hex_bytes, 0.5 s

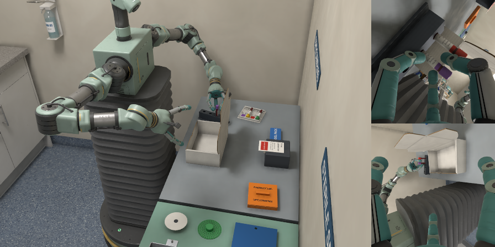R -71 851 1201, 52 57 63, -61 77 -19, 142, tips 0 -82 147, 71 41 147, -71 41 147. L 125 1118 1698, 1 48 -88, 87 -44 -23, 30, tips 0 23 147, 20 -11 147, -20 -12 146. Base. Camera 1191, -2 58 82, 100 4 0

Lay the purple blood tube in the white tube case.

8008008008008008000008008008008008008008008008008028037FB800800800E2680076F7DA8008008008678437D9800800800
